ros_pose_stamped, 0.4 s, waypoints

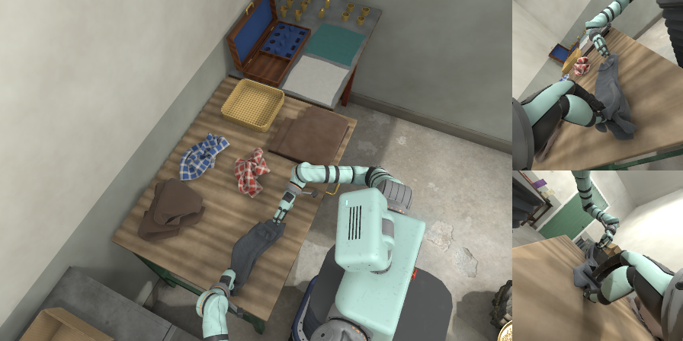R 408 -127 823, 8 58 -81, 12 80 59, 25, tips 13 21 104, 17 59 105, 3 59 105. L 449 169 882, 2 -9 -100, -25 96 -9, 0, tips 10 -31 105, 18 -41 105, 2 -41 105. Base. Camera 185 371 2148, 26 -43 -86, -89 -45 -5
right_pose: {position: {x: 0.4077, y: -0.1269, z: 0.8225}, orientation: {x: 0.070, y: 0.949, z: 0.308, w: 0.022}}
right_gripper: {position: 0.0254}
right_thumb: {thumb_x: 0.0131, thumb_y: 0.0209, thumb_z: 0.1044}
right_index: {index_x: 0.0173, index_y: 0.0588, index_z: 0.1050}
right_middle: {middle_x: 0.0032, middle_y: 0.0589, middle_z: 0.1053}
left_pose: {position: {x: 0.4494, y: 0.1691, z: 0.8821}, orientation: {x: -0.125, y: 0.991, z: -0.044, w: 0.006}}
left_gripper: {position: 0.0000}
left_thumb: {thumb_x: 0.0100, thumb_y: -0.0315, thumb_z: 0.1050}
left_index: {index_x: 0.0180, index_y: -0.0414, index_z: 0.1052}
left_middle: {middle_x: 0.0015, middle_y: -0.0411, middle_z: 0.1050}
base: {forward: 0.0000, left: 0.0000, turn_left: 0.000}

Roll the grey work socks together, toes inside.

right_pose: {position: {x: 0.4113, y: -0.1030, z: 0.8217}, orientation: {x: 0.069, y: 0.944, z: 0.322, w: 0.025}}
right_gripper: {position: 0.0268}
right_thumb: {thumb_x: 0.0122, thumb_y: 0.0192, thumb_z: 0.1043}
right_index: {index_x: 0.0173, index_y: 0.0589, index_z: 0.1050}
right_middle: {middle_x: 0.0033, middle_y: 0.0593, middle_z: 0.1053}
left_pose: {position: {x: 0.4494, y: 0.1691, z: 0.8820}, orientation: {x: -0.125, y: 0.991, z: -0.044, w: 0.006}}
left_thumb: {thumb_x: 0.0177, thumb_y: -0.0667, thumb_z: 0.0854}
left_index: {index_x: 0.0148, index_y: -0.0182, index_z: 0.0918}
left_middle: {middle_x: 0.0044, middle_y: -0.0322, middle_z: 0.0989}
base: {forward: -0.0001, left: -0.0001, turn_left: 0.000}
